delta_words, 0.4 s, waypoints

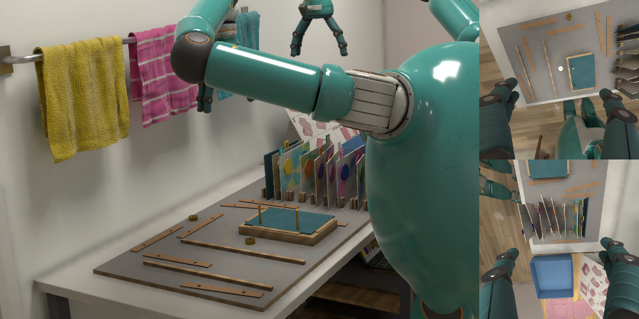R 197 234 1933, 0 100 -1, -84 0 54, 126, tips 0 -73 146, 12 71 147, -12 71 147. L -49 295 1621, -2 100 1, 73 1 69, 126, tips 0 73 146, 12 -72 147, -12 -72 147. Base. Camera 655, -2 26 97, 100 7 0

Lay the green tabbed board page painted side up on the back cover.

R right 0 tipaway 0 close 31t500515500i500481500m500481500 L right 47 down 80 near 2 tipaway 6 ccw 6 tipleft 8 close 31t500485500i500520500m500520500 B500500500
